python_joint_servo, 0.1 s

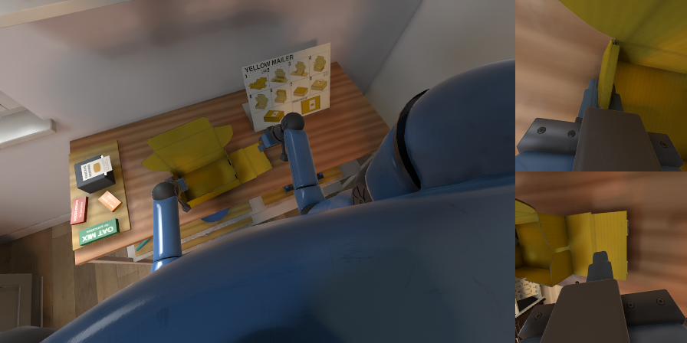R joints 16 1 100 25 -89 -18, 493 -237 116, 29 35 -89, 12 -94 -33, 0. L joints -11 -1 85 -2 -57 13, 522 140 24, 46 -5 -89, 1 -100 7, 14. Torso joints 769. Base. Camera 84 -26 892, 37 -18 -91, -43 -90 0
right.servo_j([0.278, 0.016, 1.745, 0.430, -1.556, -0.312])
right.gripper.move(0.000)
left.servo_j([-0.184, -0.012, 1.481, -0.037, -0.988, 0.227])
left.gripper.move(0.014)
torso.move(0.769)
base.move(0.000, 0.000, 0.000)

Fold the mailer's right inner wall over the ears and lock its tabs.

right.servo_j([0.437, 0.137, 1.495, 0.547, -1.624, -0.470])
left.servo_j([-0.165, -0.022, 1.483, 0.011, -0.952, 0.200])
left.gripper.move(0.011)
